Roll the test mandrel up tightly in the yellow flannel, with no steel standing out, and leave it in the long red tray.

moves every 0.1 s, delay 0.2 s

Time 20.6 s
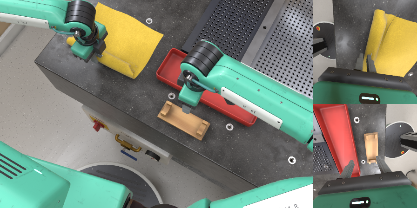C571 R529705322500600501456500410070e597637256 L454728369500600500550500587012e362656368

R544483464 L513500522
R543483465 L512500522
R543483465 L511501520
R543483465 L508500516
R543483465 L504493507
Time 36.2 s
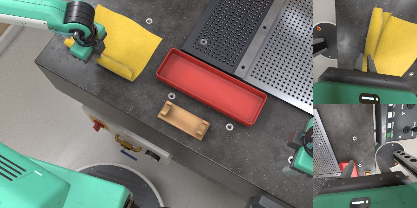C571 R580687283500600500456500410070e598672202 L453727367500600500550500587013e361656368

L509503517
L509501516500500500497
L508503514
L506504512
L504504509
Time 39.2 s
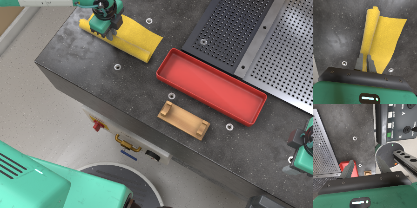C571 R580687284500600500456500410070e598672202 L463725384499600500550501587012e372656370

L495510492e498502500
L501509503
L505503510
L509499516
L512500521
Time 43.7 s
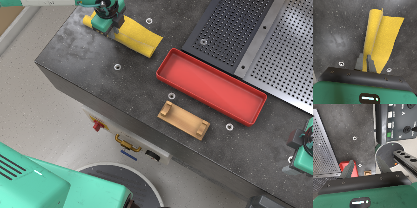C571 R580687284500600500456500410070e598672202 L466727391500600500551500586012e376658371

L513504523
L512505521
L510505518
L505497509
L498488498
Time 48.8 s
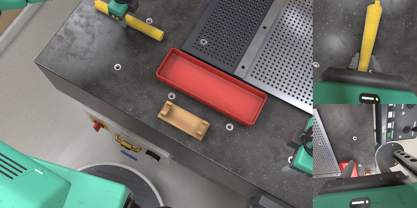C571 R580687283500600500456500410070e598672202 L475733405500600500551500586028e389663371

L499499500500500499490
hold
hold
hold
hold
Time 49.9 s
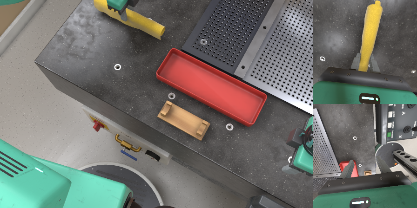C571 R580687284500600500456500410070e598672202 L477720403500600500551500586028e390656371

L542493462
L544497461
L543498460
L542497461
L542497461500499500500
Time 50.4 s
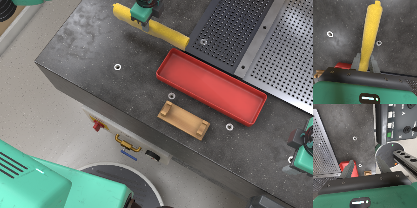C571 R580687284500600500456500410070e598672202 L501716383500600501550499587028e406654368

L542498461
L543498461
L543497461500500499500e544501480
L542498462e544500477
L540500463
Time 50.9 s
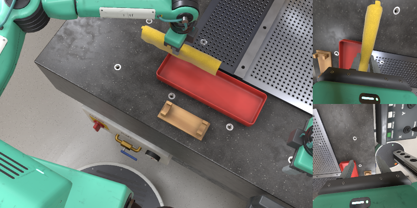C571 R580687284500600500456500410070e598672202 L522716366500600500549500587028e428654360

L535502467
L530504472
L522505479
L515504484
L507501492
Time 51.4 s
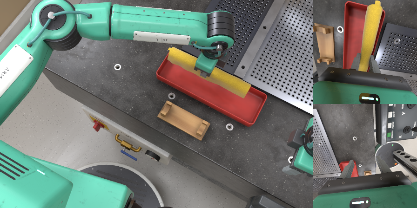C571 R580687284500600500456500410070e598672203 L540719350500600500549500587028e446656349

hold
hold
L498496499
hold
hold
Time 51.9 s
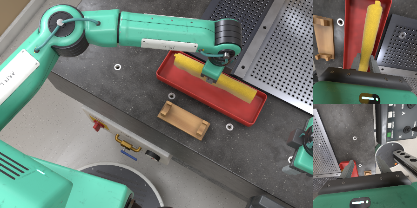C571 R580687284500600500456500410070e598672203 L542721348500600500549500587028e448657348

hold
L499502499
L500507498499500500500
L499511498
L498512497
L496511494
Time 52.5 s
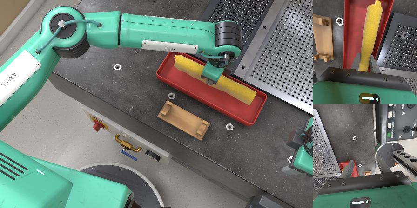C571 R580687284500600500456500410070e598672203 L542725348500600499549501587028e449660347

L494509492
L494507491
L494505492
L495502494
L496501495
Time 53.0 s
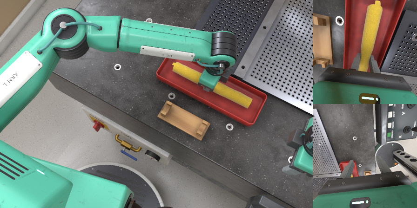C571 R580687284500600500456500410070e598672203 L540730345500600500549500587028e447662349

L497500497
L498499498
hold
hold
L499497499
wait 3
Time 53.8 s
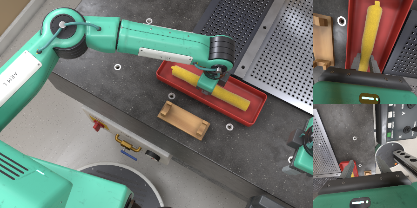C571 R580687284500600500456500410070e598672203 L540731344500600500549500587028e447662349

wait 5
L498500499500501500517
L498499499501501500500
L498490499
L499479499
L498468499
L497461499500500500525
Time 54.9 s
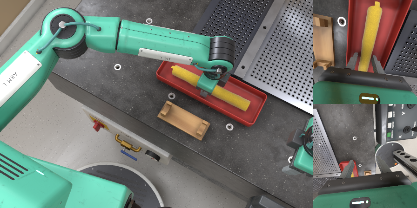C571 R580687283500600500456500410070e598672203 L540729343500600501550500587045e447660349

L492456497
L487454494
L481458492
L478463491
L478470490
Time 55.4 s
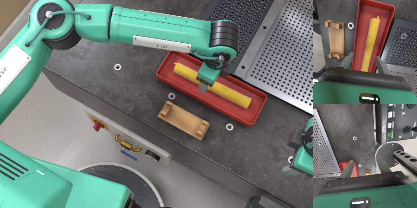C571 R580687283500600500456500410070e598672203 L536709342500600501550499587070e442648350

L482476492
L489486495
hold
hold
hold
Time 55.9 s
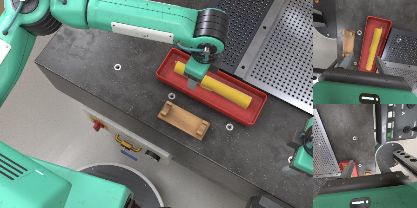C571 R580687283500600500456500410070e598672203 L528697338500600501550499587070e436642353

L498499499
hold
hold
hold
hold
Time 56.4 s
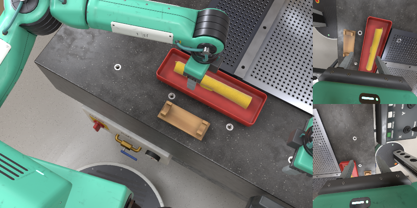C571 R580687283500600500456500410070e598672203 L528697338500600501550500587070e436642353

hold
hold
hold
hold
hold
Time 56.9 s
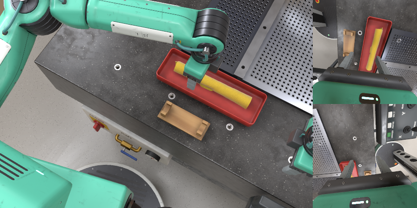C571 R580687284500600500456500410070e598672203 L528697338500600501550500587070e436642353

done
